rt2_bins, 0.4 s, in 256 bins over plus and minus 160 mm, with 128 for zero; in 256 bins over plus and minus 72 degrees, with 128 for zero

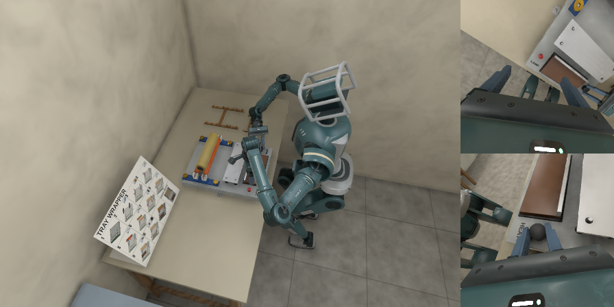R 332 -4 58, -29 71 -64, 92 38 1, 31. L 324 290 226, 1 0 -100, 39 -92 0, 100. Base. Camera 155 1038 1334, 20 -59 -78, -96 -27 -5

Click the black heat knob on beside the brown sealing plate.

0 127 128 131 130 128 128 204 128 128 128 128 128 128 22 128 128 128
